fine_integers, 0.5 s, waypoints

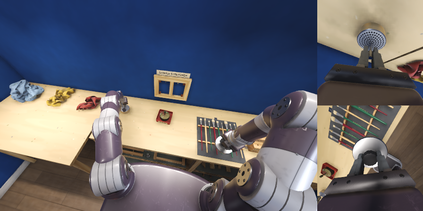R 361 -304 976, 24 -9 -97, -78 -62 -13, 38. L 621 466 830, 35 16 -92, -45 89 -1, 15. Base. Head 12 50. Camera 19 17 1643, 63 13 -77, 21 -98 0
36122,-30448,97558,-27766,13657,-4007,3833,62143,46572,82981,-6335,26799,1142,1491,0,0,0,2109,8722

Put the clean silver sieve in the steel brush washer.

36132,-30425,97587,-27749,13640,-4009,36,62204,46561,89148,-6329,26793,1156,6,1,20,1,2106,8721
